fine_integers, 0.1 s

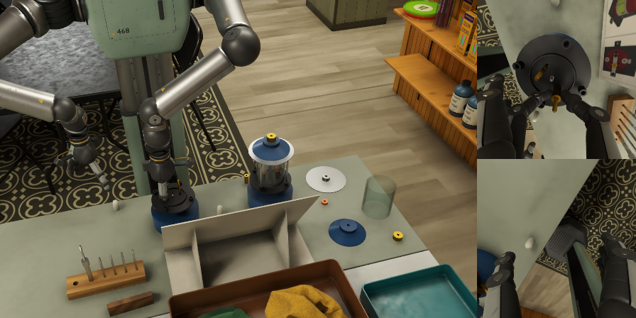R 247 -242 115, 0 1 -100, -81 -58 -1, 126, tips 0 -78 144, 23 77 145, 0 76 145, -23 76 145. L 407 -22 133, -7 0 -100, 97 -22 -7, 10, tips 0 15 145, 23 -86 141, 0 -13 147, -23 -83 143. Base. Camera 1524 -75 1146, -75 19 -63, 26 96 -2
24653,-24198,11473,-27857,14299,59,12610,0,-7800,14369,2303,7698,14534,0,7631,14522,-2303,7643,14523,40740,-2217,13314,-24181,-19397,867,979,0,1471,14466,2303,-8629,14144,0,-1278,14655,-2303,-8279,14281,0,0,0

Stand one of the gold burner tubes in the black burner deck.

24642,-24180,11476,-27869,14304,43,12610,0,-7840,14356,2303,7704,14501,0,7727,14517,-2303,7661,14542,40730,-2195,13242,-24185,-19411,868,0,0,1114,14332,2303,-8659,14128,0,-677,14404,-2303,-8245,14298,-3,4,4
